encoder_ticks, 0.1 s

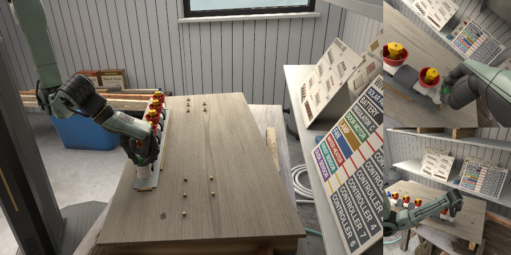R joints 67 1 114 31 -91 -46, 351 -346 813, 3 2 -100, 97 -24 3, 11, tips 20 40 148, 31 69 150, 8 70 148, -14 52 67. Torso joints 620. Base. Camera 346 -1098 1264, 19 88 -44, 97 -24 -7
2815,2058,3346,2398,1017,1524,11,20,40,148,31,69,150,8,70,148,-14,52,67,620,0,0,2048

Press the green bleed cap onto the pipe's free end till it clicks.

2811,2057,3333,2392,1023,1524,0,23,73,134,27,52,143,7,56,142,-14,52,67,619,0,0,2048
